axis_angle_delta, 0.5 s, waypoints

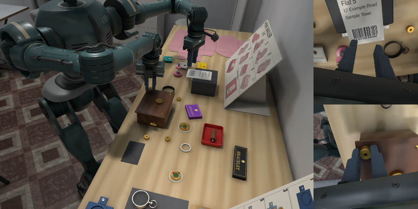R 283 130 83, 0 -1 -100, 86 52 0, 18. L 339 357 134, 1 -1 -100, 4 -100 1, 30. Base. Camera 804 -471 646, -48 60 -63, 77 64 2

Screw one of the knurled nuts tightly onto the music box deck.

right position: 0.0 0.0 0.0; rotation: 0.00 0.01 1.00 63.3; gripper: 3.3
left position: 0.0 0.0 0.0
base: 0.0 0.0 0.0
